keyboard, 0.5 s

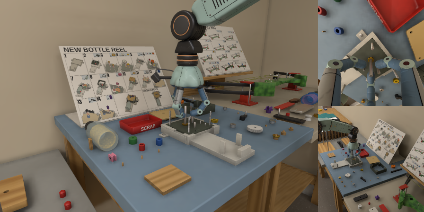R 78 188 578, -1 100 1, 54 0 84, 24, tips 0 -20 132, 17 9 132, -17 10 132. Base. Camera 243, 0 26 97, 100 1 0

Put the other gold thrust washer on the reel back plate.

> d45 r53 s9 q2
